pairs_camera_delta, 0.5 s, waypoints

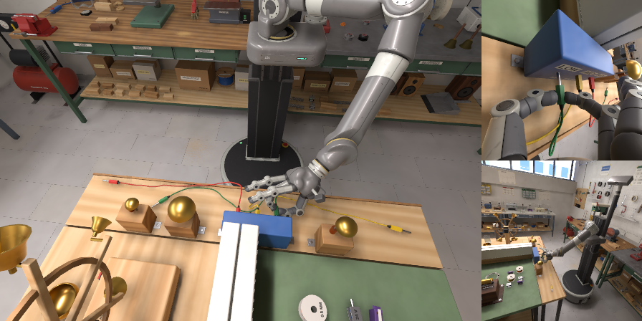R 107 161 759, -67 71 21, -72 -56 -40, 7, tips 0 -18 157, 30 108 169, 0 12 160, -30 108 169. Base. Camera 760, -1 -60 -80

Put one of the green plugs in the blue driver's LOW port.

position x=+2 y=+7 z=-10 rotation rx=-0.3 ry=-1.0 rz=+0.8 grip=-7 thumb thumb_x=+0 thumb_y=+19 thumb_z=-11 index index_x=+0 index_y=-12 index_z=+6 middle middle_x=+0 middle_y=-28 middle_z=-20 ring ring_x=+0 ring_y=-12 ring_z=+7 | base forward=+0 left=+0 turn_left=+0.1
